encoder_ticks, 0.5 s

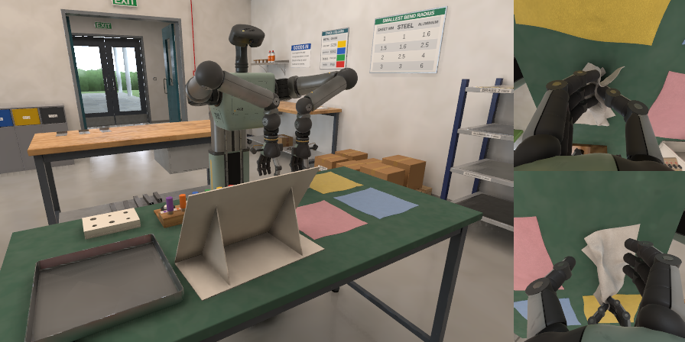R joints 106 18 -113 120 -67 6 10, 403 -52 111, -2 0 -100, -100 1 2, 74, tips 0 -47 145, 23 45 147, 0 45 146, -23 45 146. L joints 104 29 -117 125 -67 0 2, 394 121 83, -3 0 -100, 100 -1 -3, 0, tips 0 6 143, 23 -9 145, 0 -12 146, -23 -7 145. Torso joints 751. Base. Camera 1500 -772 537, -82 49 -30, 51 86 0
3253,2257,768,3410,1284,2113,2159,74,0,-47,145,23,45,147,0,45,146,-23,45,146,3227,2376,719,3469,1287,2046,2076,0,0,6,143,23,-9,145,0,-12,146,-23,-7,145,751,0,0,2048

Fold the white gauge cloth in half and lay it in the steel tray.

3229,2238,754,3371,1294,2098,2134,70,0,-44,145,23,43,147,0,43,146,-23,43,146,3184,2379,693,3435,1309,2004,2037,0,0,1,141,23,-6,145,0,-7,145,-23,-7,144,751,0,0,2048
